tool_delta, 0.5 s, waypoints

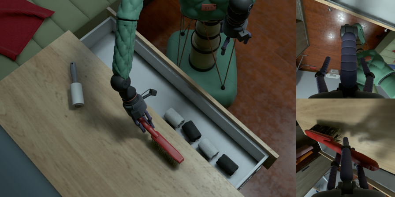R -41 1616 647, 39 83 -41, -86 49 17, 32. L 278 1369 884, 0 100 0, -100 0 3, 102. Camera 1833, -2 90 43, 100 2 0

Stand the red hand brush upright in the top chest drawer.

R506490478501501500480 L499499500500500500500
